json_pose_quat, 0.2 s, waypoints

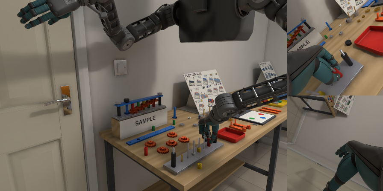R 745 -135 534, 53 -72 -44, 75 64 -15, 96, tips 15 -12 123, 21 106 124, 4 106 125, -13 107 122. L 173 129 45, -5 -2 -100, 33 94 -3, 7, tips 14 -35 124, 24 -58 125, 6 -57 125, -10 -42 58. Base. Camera 923 579 451, -62 -75 -23, -77 64 -2
{"right": {"position": [0.745, -0.135, 0.534], "rotation": [0.449, 0.319, 0.787, -0.277], "gripper": 0.096, "thumb": [0.015, -0.012, 0.123], "index": [0.021, 0.106, 0.124], "middle": [0.004, 0.106, 0.125], "ring": [-0.013, 0.107, 0.122]}, "left": {"position": [0.173, 0.129, 0.045], "rotation": [0.022, -0.168, -0.985, 0.011], "gripper": 0.007, "thumb": [0.014, -0.035, 0.124], "index": [0.024, -0.058, 0.125], "middle": [0.006, -0.057, 0.125], "ring": [-0.010, -0.042, 0.058]}, "base": [0.000, 0.000, 0.000]}

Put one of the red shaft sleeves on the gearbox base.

{"left": {"position": [0.173, 0.129, 0.044], "gripper": 0.010, "thumb": [0.014, -0.033, 0.124], "index": [0.024, -0.060, 0.125], "middle": [0.006, -0.059, 0.125]}}
